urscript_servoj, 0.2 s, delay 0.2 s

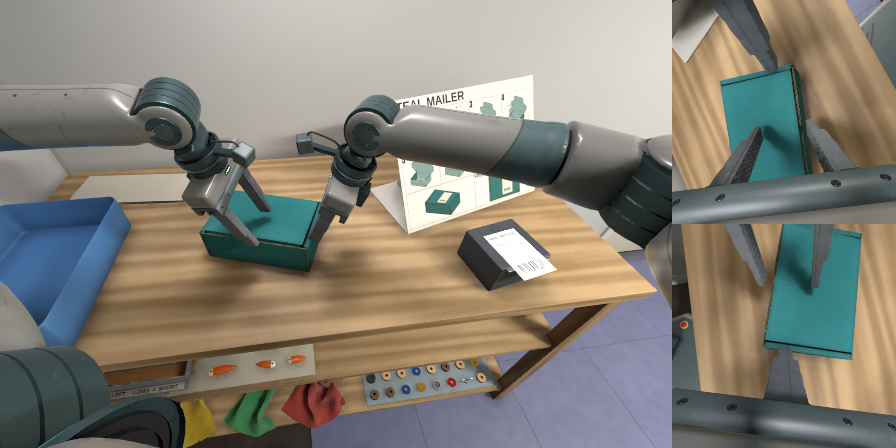R joints 92 -2 -91 90 96 -68 168, 501 248 86, -7 35 -93, 97 23 1, 0. L joints 122 77 -118 137 88 -72 160, 462 359 106, 27 -15 -95, -95 -21 -24, 70. Torso joints 580. Base. Head 24 44. Camera 127 47 530, 66 28 -70, 40 -92 1
servoj([1.6079, -0.0357, -1.5800, 1.5676, 1.6733, -1.1913, 2.9315]) # right
rq_move(255) # right
servoj([2.1288, 1.3513, -2.0595, 2.3832, 1.5289, -1.2583, 2.7955]) # left
rq_move(116) # left
set_torso([0.580])
set_base([0.000, 0.000, 0.0000])
set_head([0.4111, 0.7707])

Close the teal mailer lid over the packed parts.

servoj([1.6010, -0.0437, -1.5919, 1.5591, 1.6699, -1.1951, 2.9290]) # right
servoj([2.1342, 1.3236, -2.0292, 2.3199, 1.5560, -1.2607, 2.7531]) # left
set_base([0.000, 0.000, 0.0005])
set_head([0.4141, 0.7695])
